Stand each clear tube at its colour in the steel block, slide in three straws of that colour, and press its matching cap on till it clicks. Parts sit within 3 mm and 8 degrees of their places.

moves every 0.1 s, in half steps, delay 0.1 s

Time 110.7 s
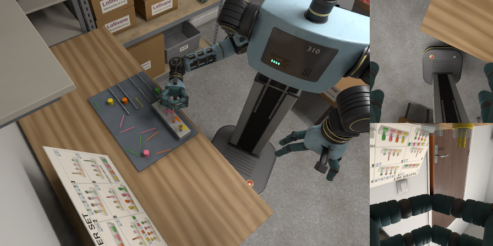C558 R496706391494500400600500494000t519495608i519506609m481505608r481495608e570689471 L583649314500600500412500548112t519566631i519434631m481434631r481566631e655620314

R502514502
R502514500
R502514500
R500514500
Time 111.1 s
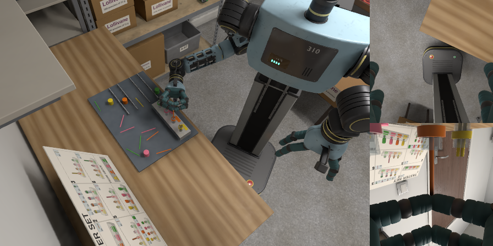C558 R497709391494500400600500494000t519495608i519506609m481505608r481495608e569690471 L583649314500600500412500548112t519566631i519434631m481434631r481566631e655620314

R500514502
R500514502
R500514502
R502514500
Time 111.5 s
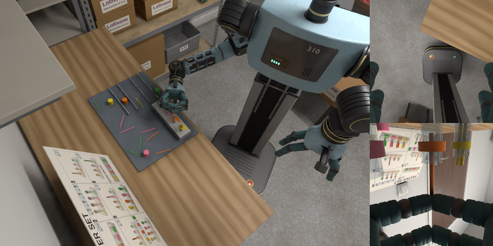C558 R496711391494500400600500494000t519495608i519506609m481505608r481495608e569690470 L583649314500600500412500548112t519566631i519434631m481434631r481566631e655620314

R502514500
R502514500
R500514502
R500512502
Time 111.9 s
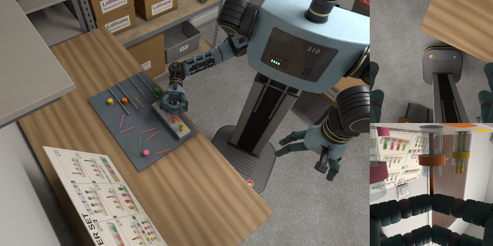C558 R496714391494500400600500494000t519495608i519506609m481505608r481495608e568691470 L583649314500600500412500548112t519566631i519434631m481434631r481566631e655620314

R500512502
hold
hold
R502500500
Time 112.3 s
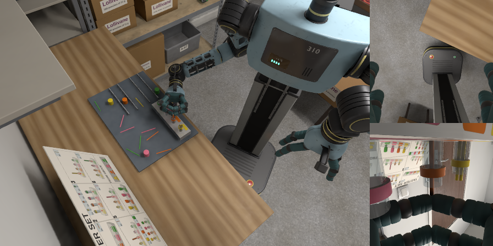C558 R496716391494500400600500494000t519495608i519506609m481505608r481495608e568691469 L583649314500600500412500548112t519566631i519434631m481434631r481566631e655620314

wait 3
Rt500506495i500489491m500490492r500510492
Rt500501500i500498499m500498499r500502499
Rt500498500i500502500m500502500r500498500
Rt500496500i500504500m500504500r500496500
Rt500491500i500509500m500507499r500493499
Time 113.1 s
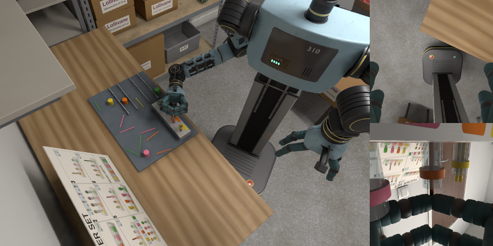C558 R496716391494500400600500494000t519494608i519507609m481507609r481493609e568691469 L583649314500600500412500548112t519566631i519434631m481434631r481566631e655620314

Rt500491500i500509500m500508499r500492499
Rm500507500r500493500
hold
hold
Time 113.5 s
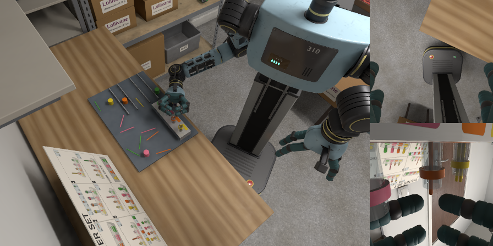C558 R496716391494500400600500494014t519485609i519515609m481515609r481485609e568691469 L583649314500600500412500548112t519566631i519434631m481434631r481566631e655620314

hold
R500496502
R500488502
R502482502
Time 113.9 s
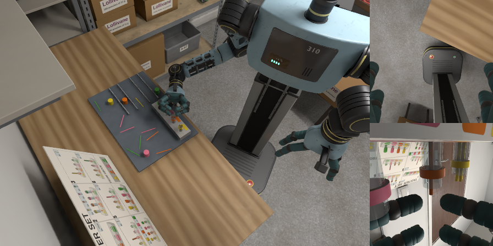C558 R496715391494500400600500494015t519485609i519516609m481516609r481484609e568691469 L583649314500600500412500548112t519566631i519434631m481434631r481566631e655620314

R502482502
R502486502
hold
hold
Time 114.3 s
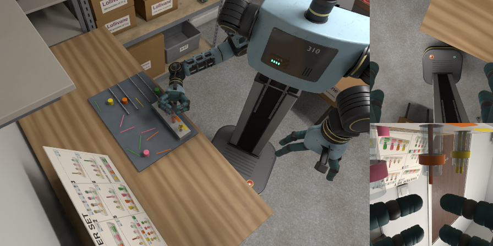C558 R496713391494500400600500494015t519485609i519516609m481516609r481484609e569690470 L583649314500600500412500548112t519566631i519434631m481434631r481566631e655620314

hold
R500490502
R500482500500500504500
R500476498510500516500e506494506
R500474494522498532500e504490512
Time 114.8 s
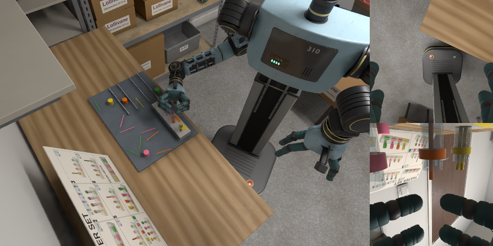C558 R496711391494501400600501494015t519485609i519516609m481516609r481484609e569690471 L583649314500600500412500548112t519566631i519434631m481434631r481566631e655620314

R500478490539494552500
R498484486549490565500
R496492486555484573500
R494496484557478575500
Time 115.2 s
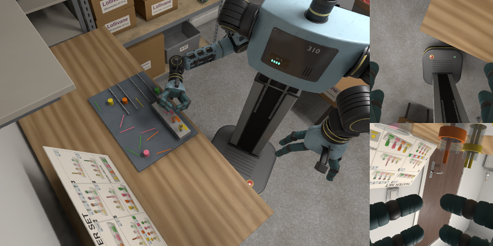C558 R496709388495521402595531502015t519485609i519516609m481516609r481484609e567687476 L583649314500600500412500548112t519566631i519434631m481434631r481566631e655620314

R492502486559470575500
R490506488559464573500e422492535
R490510490559458569500
R488512492559454567500
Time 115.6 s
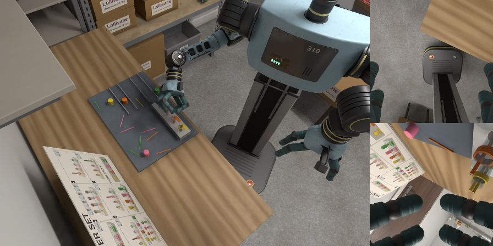C558 R495710386496551414571562533015t519485609i519516609m481516609r481484609e554686482 L583649314500600500412500548112t519566631i519434631m481434631r481566631e655620314

R486514494559448563500
R484516496559442557500
R482520498559438551500
R480522500559434547500
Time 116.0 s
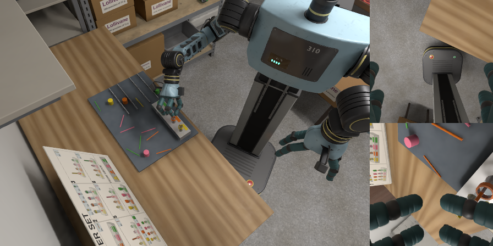C558 R492713385497575434531563571015t519485609i519516609m481516609r481484609e533683484 L583649314500600500412500548112t519566631i519434631m481434631r481566631e655620314

R480524500556430541500
R478526502556426535500
R478530502556422529500
R476534504556420523500e371438431
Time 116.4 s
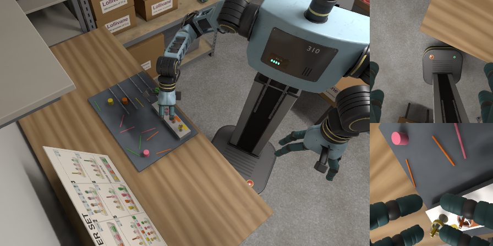C558 R489718385498592461484538591015t519485609i519516609m481516609r481484609e509674478 L583649314500600500412500548112t519566631i519434631m481434631r481566631e655620314

R474540504554422517500e393446421
R474546506550428511500e421468419
R478554506540444506500
R486560504526462502500
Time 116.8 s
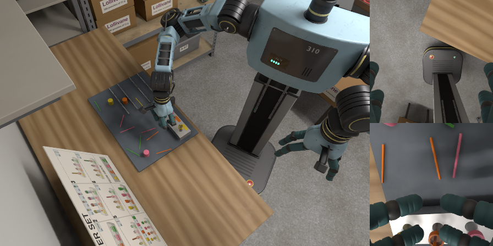C558 R485726386499600491442507581015t519485609i519516609m481516609r481484609e494668466 L583649314500600500412500548112t519566631i519434631m481434631r481566631e655620314

R494552502
R500538502
R502520502
R502510502500498502500
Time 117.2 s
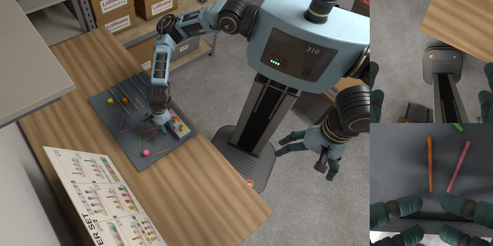C558 R483735387500600500433500574015t519485609i519516609m481516609r481484609e494670462 L583649314500600500412500548112t519566631i519434631m481434631r481566631e655620314

hold
hold
hold
hold
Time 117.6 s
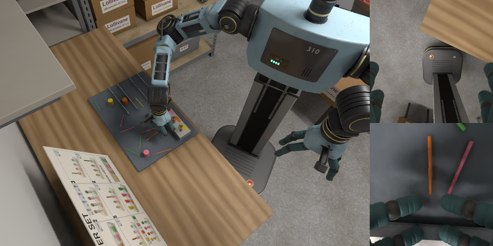C558 R483736387499600500432500574015t519485609i519516609m481516609r481484609e494670462 L583649314500600500412500548112t519566631i519434631m481434631r481566631e655620314

hold
hold
R504496500
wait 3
R502512502500502498500
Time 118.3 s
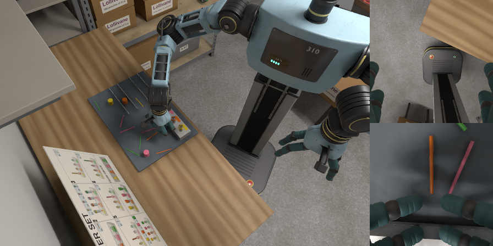C558 R483735387499600500432500574015t519485609i519516609m481516609r481484609e494670462 L583649314500600500412500548112t519566631i519434631m481434631r481566631e655620314

R502524504
R502530504
R502528502500500500500
R502522502
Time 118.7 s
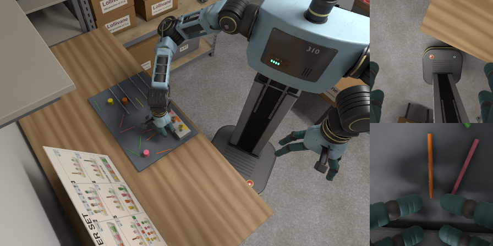C558 R483740387500600500433500574015t519485609i519516609m481516609r481484609e495672462 L583649314500600500412500548112t519566631i519434631m481434631r481566631e655620314

R502516502
hold
hold
hold
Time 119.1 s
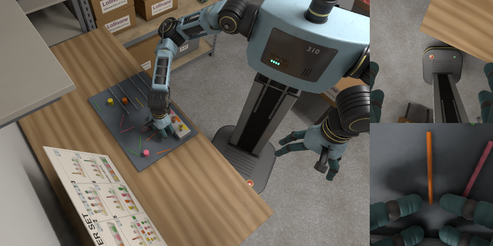C558 R483742387500600500433500574015t519485609i519516609m481516609r481484609e495673461 L583649314500600500412500548112t519566631i519434631m481434631r481566631e655620314

R502502500
Rt500500501
Ri500500501r500500501
Rm500500501
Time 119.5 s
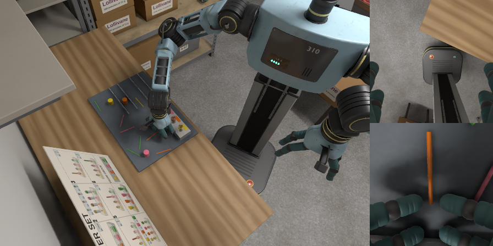C558 R483742387500600500433500574015t519485609i519516609m481516609r481485609e495673461 L583649314500600500412500548112t519566631i519434631m481434631r481566631e655620314

hold
hold
Rt500505500i500495500m500495500r500505500
hold
